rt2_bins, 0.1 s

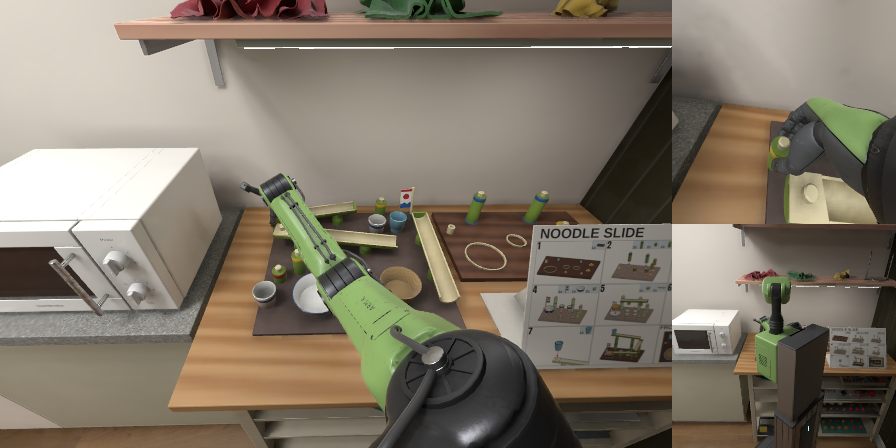R 689 -459 69, 31 14 -94, 40 -92 0, 32, tips 15 23 125, 24 70 126, 6 70 126, -10 40 66. Base. Head -49 39. Camera 106 -65 602, 51 -58 -63, -75 -66 0

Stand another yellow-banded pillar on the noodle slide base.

0 128 128 128 128 128 128 211 128 129 127 128 128 128 128 128 128 128 128 127 128 128 128 128 128
